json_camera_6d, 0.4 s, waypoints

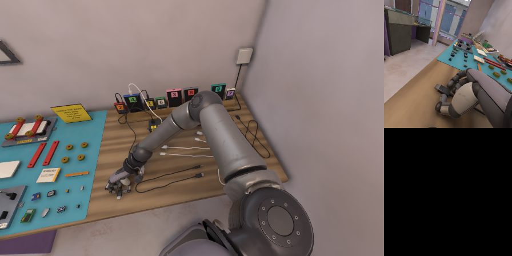R -279 253 606, -4 93 37, -99 0 -11, 12, tips 15 22 90, 14 57 92, 6 37 62, -8 34 56. Base. Head -35 52. Camera 1483, 0 -61 -79
{"arm": {"position": [-0.279, 0.253, 0.606], "rotation": [0.107, 0.373, -0.922, -0.993, 0.001, -0.114], "gripper": 0.012, "thumb": [0.015, 0.022, 0.090], "index": [0.014, 0.057, 0.092], "middle": [0.006, 0.037, 0.062], "ring": [-0.008, 0.034, 0.056]}, "base": [0.000, 0.000, 0.000], "head": [-0.620, 0.909]}

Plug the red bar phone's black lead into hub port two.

{"arm": {"position": [-0.280, 0.253, 0.607], "rotation": [0.107, 0.373, -0.922, -0.993, 0.001, -0.114], "gripper": 0.004, "thumb": [0.015, 0.026, 0.091], "index": [0.015, 0.048, 0.091], "middle": [0.006, 0.037, 0.062], "ring": [-0.008, 0.034, 0.056]}, "base": [0.000, 0.000, 0.000], "head": [-0.618, 0.908]}
